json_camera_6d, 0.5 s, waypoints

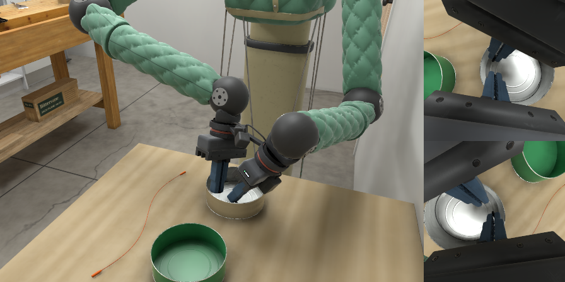R 12 105 797, -12 97 21, -79 4 -61, 4. L 52 122 772, -49 64 59, 67 -16 73, 4. Camera 546, 1 -86 -51
{"right": {"position": [0.012, 0.105, 0.797], "rotation": [0.598, 0.243, -0.764, -0.792, 0.036, -0.609], "gripper": 0.004}, "left": {"position": [0.052, 0.122, 0.772], "rotation": [-0.557, -0.755, 0.347, 0.667, -0.157, 0.728], "gripper": 0.004}}

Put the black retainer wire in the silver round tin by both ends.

{"right": {"position": [0.012, 0.124, 0.809], "rotation": [0.592, 0.223, -0.775, -0.796, 0.010, -0.605], "gripper": 0.000}, "left": {"position": [0.050, 0.140, 0.783], "rotation": [-0.531, -0.745, 0.403, 0.724, -0.152, 0.673], "gripper": 0.019}}
